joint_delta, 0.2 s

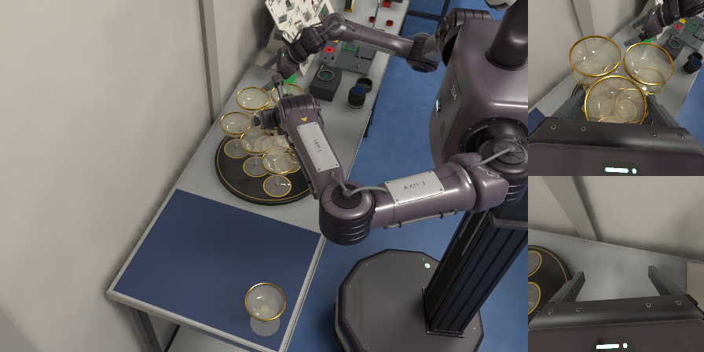R joints 2 42 13 88 -50 -30 -130, 581 -452 95, 69 5 -72, 7 -100 0, 110. L joints 86 25 -91 97 -43 -5 -92, 520 -121 228, 24 -66 -72, -94 -34 0, 103. Torso joints 768. Camera 443 878 1178, 7 -64 -76, -99 -11 1

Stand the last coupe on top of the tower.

R500500500501500500500500 L510511508513488505509500
